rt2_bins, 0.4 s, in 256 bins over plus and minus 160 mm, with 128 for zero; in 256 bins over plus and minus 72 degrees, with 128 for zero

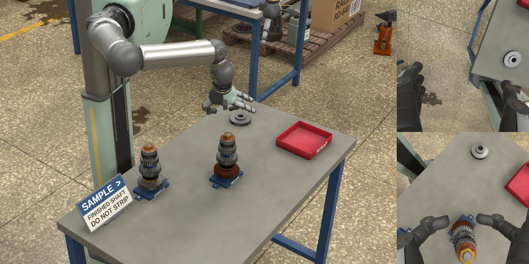R 478 -154 1048, -15 43 -89, 85 51 10, 40, tips 0 -30 129, 23 103 129, 0 28 130, -23 103 129. L 452 402 1105, 0 0 -100, 0 -100 0, 126, tips 0 76 145, 23 -74 147, 0 -74 147, -23 -74 147. Base. Camera 1087 -1655 2048, -35 75 -56, 91 43 0

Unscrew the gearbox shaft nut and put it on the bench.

0 141 111 134 108 126 119 175 128 128 128 128 128 128 128 128 128 128 128 128 128 128 128 128 128 128 0 128 128 128 128 128 128 128 128 128 128 128 128 128 128 128
